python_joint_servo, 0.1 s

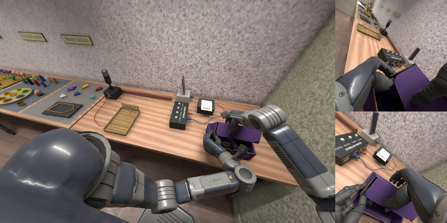R joints 25 65 -66 93 39 -81 37, 566 -54 173, 5 1 -100, 96 29 5, 54, tips 15 14 124, 21 82 126, 4 83 125, -12 80 122, -28 82 109. L joints -55 32 4 64 -79 -100 167, 527 6 117, 94 15 -30, 17 -99 2, 0, tips 16 -39 124, 26 -51 126, 6 -52 125, -10 -43 56, -22 -42 51. Torso joints 562. Base. Head 30 44. Camera 105 40 627, 62 36 -70, 50 -87 0
right.servo_j([0.441, 1.137, -1.150, 1.626, 0.683, -1.420, 0.643])
right.gripper.move(0.054)
right.move_thumb(0.015, 0.014, 0.124)
right.move_index(0.021, 0.082, 0.126)
right.move_middle(0.004, 0.083, 0.125)
right.move_ring(-0.012, 0.080, 0.122)
right.move_little(-0.028, 0.082, 0.109)
left.servo_j([-0.963, 0.553, 0.071, 1.122, -1.372, -1.750, 2.915])
left.gripper.move(0.000)
left.move_thumb(0.016, -0.039, 0.124)
left.move_index(0.026, -0.051, 0.126)
left.move_middle(0.006, -0.052, 0.125)
left.move_ring(-0.010, -0.043, 0.056)
left.move_little(-0.022, -0.042, 0.051)
torso.move(0.562)
base.move(0.000, 0.000, 0.000)
head.move(0.524, 0.772)

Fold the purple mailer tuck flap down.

right.servo_j([0.464, 1.103, -1.167, 1.652, 0.630, -1.369, 0.652])
right.gripper.move(0.052)
right.move_thumb(0.016, 0.015, 0.125)
right.move_little(-0.028, 0.083, 0.109)
left.servo_j([-0.964, 0.551, 0.070, 1.126, -1.374, -1.750, 2.911])
left.move_thumb(0.021, -0.075, 0.105)
left.move_index(0.017, -0.032, 0.116)
left.move_middle(0.005, -0.042, 0.121)
left.move_ring(-0.010, -0.043, 0.055)
